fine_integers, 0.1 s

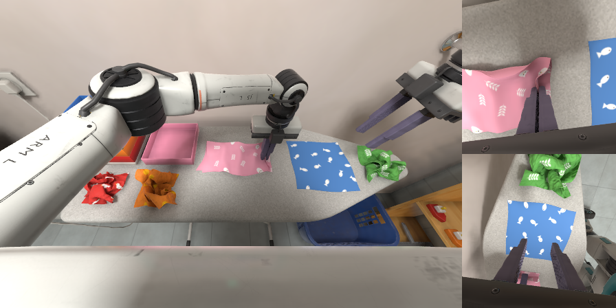R 424 -373 1030, 0 25 -97, -100 0 0, 45. L 452 -119 894, 0 2 -100, 0 -100 -2, 2. Base. Head 0 55. Camera 142 0 1345, 57 0 -82, 0 -100 0
42377,-37334,102974,-20820,20861,2625,4541,45150,-11915,89395,-31193,65,6,193,0,0,0,8,9587

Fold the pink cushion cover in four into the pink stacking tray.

42366,-37369,102976,-20819,20862,2630,4541,45155,-12071,89295,-31149,66,75,2993,-13,5,-1,-6,9576
